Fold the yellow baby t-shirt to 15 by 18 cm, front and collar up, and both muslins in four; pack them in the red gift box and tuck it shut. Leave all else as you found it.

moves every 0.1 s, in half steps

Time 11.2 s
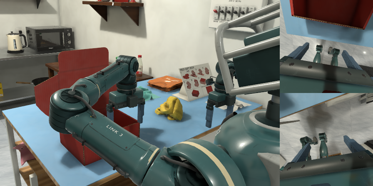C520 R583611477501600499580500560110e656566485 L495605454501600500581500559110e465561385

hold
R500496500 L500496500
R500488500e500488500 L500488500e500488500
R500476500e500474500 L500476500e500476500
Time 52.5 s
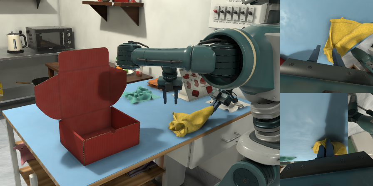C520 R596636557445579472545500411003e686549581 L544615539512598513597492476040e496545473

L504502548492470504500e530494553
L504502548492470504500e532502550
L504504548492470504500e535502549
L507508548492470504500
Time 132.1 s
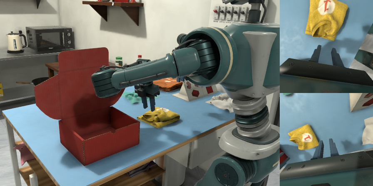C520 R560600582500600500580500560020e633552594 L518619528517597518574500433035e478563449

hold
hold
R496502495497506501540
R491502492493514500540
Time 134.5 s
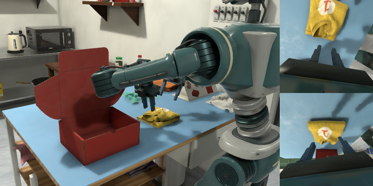C520 R542619564467587462583507444075e634571588 L518619528517597519574500433035e478563449

R487548487484522502500
R487558487484518499500
R491554489488514499500
R492540490493510500500
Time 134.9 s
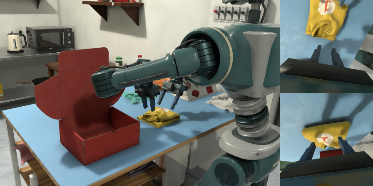C520 R539629561462583458575501434075e634578585 L518619528517597519574500433035e478563449

R496520495496504499500
R500506500
hold
hold
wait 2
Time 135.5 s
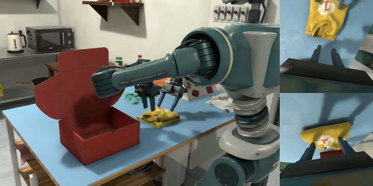C520 R539632561462582457574500433075e634579584 L518619528517597519574500433035e478563449

R500504500
R500508500
R500512500
R500512500
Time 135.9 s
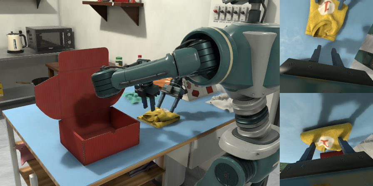C520 R539634561462582457574500433075e634580584 L518619528517597519574500433035e478563449

R498510499
R497510501
R499510502
R500510500
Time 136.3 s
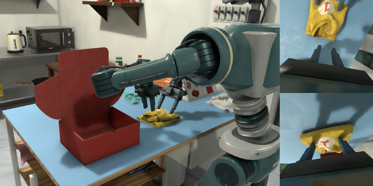C520 R539636561462582457574500433075e634581583 L518619528517597519574500433035e478563449

R500510500
R500512500
R502512501
R502512501
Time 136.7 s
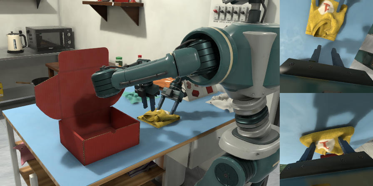C520 R539638561462582457574500433075e634582583 L518619528517597519574500433035e478563449

R500510500
R500510500
R500512500
R500514500
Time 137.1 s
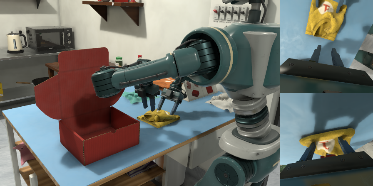C520 R539640561462582457574500433075e633582582 L518619528517597519574500433035e478563449

R500498500
hold
R500502500
hold
hold
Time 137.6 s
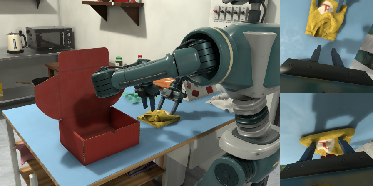C520 R539639561462582457574500433075e633582582 L518619528517597519574500433035e478563449

hold
R501502498
R503502495500502500500
R507502490
R510502485500502500500
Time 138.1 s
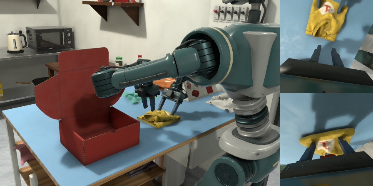C520 R539639560461582458574500432075e634582582 L518619528517597519574500433035e478563449

R513502484500504500500
R514502483
R512502482500502500500
R512502482500502500500
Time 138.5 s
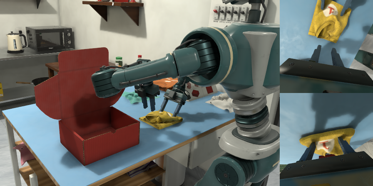C520 R542639556460582459572500431075e638583582 L518619528517597519574500433035e478563449

R513500480500502500500
R513500480500504500500
R514502483
R514502483500502500500
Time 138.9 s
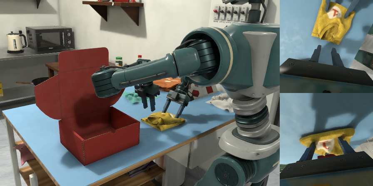C520 R545639552459582460570501429075e641583582 L518619528517597519574500433035e478563449

R513502480500502500500
R512502482500504500500
R511502483
R512502482498502499500
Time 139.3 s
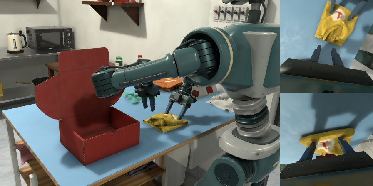C520 R548639548458582461569501427075e644584581 L518619528517597519574500433035e478563449

R512500482500502500500
R512500482500504500500
R512502482
R512502482500502500500
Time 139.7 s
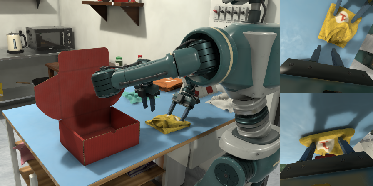C520 R550639544457582461567500426075e646584581 L518619528517597519574500433035e478563449

R512502482500502500500
R512502482501504498500
R512502482
R512502482500502500500
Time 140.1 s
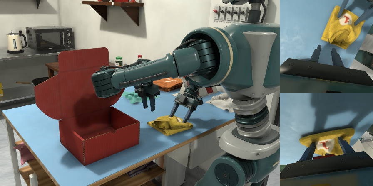C520 R553639540456582463566500425075e648585580 L518619528517597519574500433035e478563449

R512502482
R512502482500502500500
R511502483500504500500
R509502487
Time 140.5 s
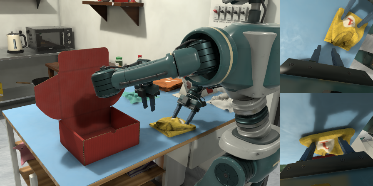C520 R556639536455582464564500423075e651586579 L518619528517597519574500433035e478563449

R506502492
hold
R501502498
hold
hold
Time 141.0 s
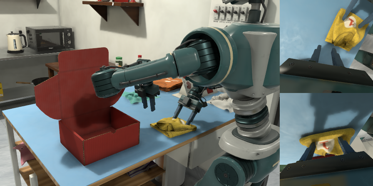C520 R556639535455582463564500423075e651586579 L518619528517597519574500433035e478563449

hold
hold
L504502491500502500515
L510506481500506500500
L515510469500510500500
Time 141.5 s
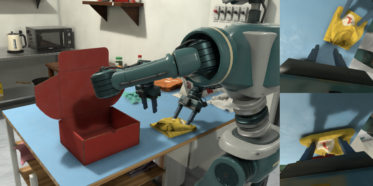C520 R556639535455582463564500423075e651586579 L520620525517597518572500431050e478563448

L520512463500512500500
L522514459501512498500
L520514458501512498500
L520514458500512500500
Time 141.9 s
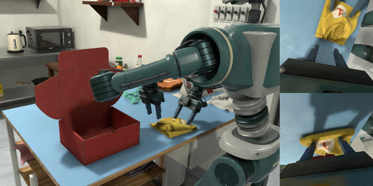C520 R556639535455582463564500423075e651586579 L524623516519597517565500424050e478564441

L521514461500512500500
L517510468500510500500
L511506476500508500500
L506504487
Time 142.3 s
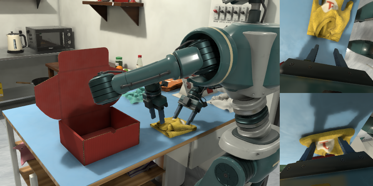C520 R556639535455582463564500423075e651586579 L527625510520597516560501420050e478564436

L502502497
hold
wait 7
L506500506500500500486
L514500512499500502500
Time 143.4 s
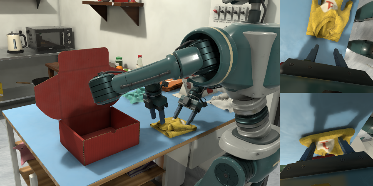C520 R556639535455582463564500423075e651586579 L528625510521597516560500420047e479564437

L522502517
L527504520497500501500
L527506520496500502500
L523506520
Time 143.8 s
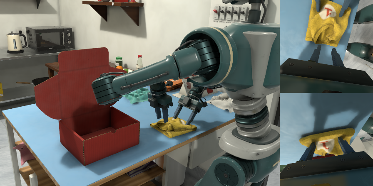C520 R556639535455582463564500423075e651586579 L533626514520597514560500420036e479568445

L521506519499500502500
L519506515498500503500
L515508510
L511508509499500502500
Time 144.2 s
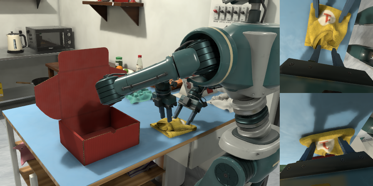C520 R556639535455582463564500423075e651586579 L538627518517598513560500420036e481571452

L508512506
L505516503
L503522502
L503526502
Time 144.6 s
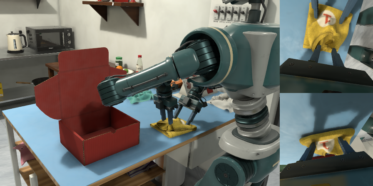C520 R556639535455582463564500423075e651586579 L539631519517598512560500420036e482573454

L503530502
L502532504e504506505
L502528501e504504505
L499520502
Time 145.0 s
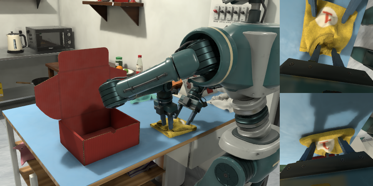C520 R556639535455582463564500423075e651586579 L540638519517598512560500420036e483575454

L500510500
hold
hold
L500500500500500500490
